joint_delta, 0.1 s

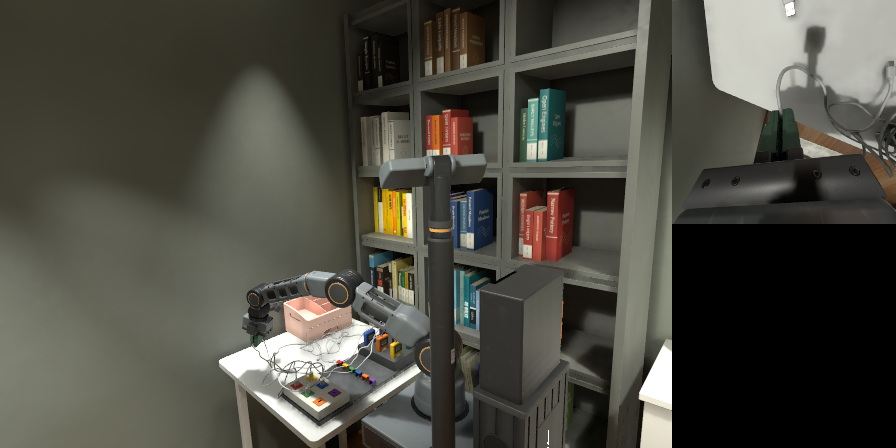R joints -20 55 52 -2 59 84, 678 221 115, 24 5 -97, -86 -45 -24, 3. Torso joints 400. Base. Camera -495 832 762, 74 -65 -18, -67 -74 -6

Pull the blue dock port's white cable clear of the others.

R500500500500500500497 B500500500
